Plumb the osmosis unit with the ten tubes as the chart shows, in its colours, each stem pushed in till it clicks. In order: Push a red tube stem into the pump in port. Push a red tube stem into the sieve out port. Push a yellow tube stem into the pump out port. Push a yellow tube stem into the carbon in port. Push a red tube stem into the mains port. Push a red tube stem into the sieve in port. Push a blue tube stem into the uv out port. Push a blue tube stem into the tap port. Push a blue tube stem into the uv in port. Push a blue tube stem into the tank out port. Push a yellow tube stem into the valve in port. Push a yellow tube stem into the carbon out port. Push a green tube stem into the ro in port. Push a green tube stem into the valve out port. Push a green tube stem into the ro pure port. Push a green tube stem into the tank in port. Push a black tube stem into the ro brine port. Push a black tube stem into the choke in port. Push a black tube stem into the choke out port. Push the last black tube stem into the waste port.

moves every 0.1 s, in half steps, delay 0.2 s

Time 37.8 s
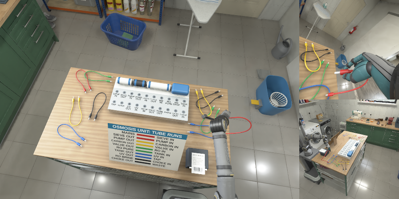C563 R605737347511597520579479558001t509530604i517549606m505538553e581713243

R513430512553536517500i504475488
R515428506555534518500
R514426502557532518500
R514426496557530518500
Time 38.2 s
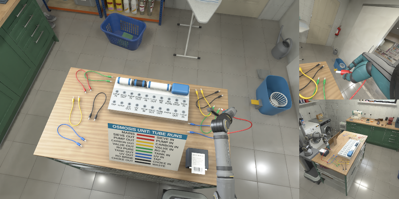C563 R608725351509587548592474530002t511530605i513549606m505538553e580712242

R513424491559528519500
R512424487559526519500
R511422482561524519500
R510422480560520521500
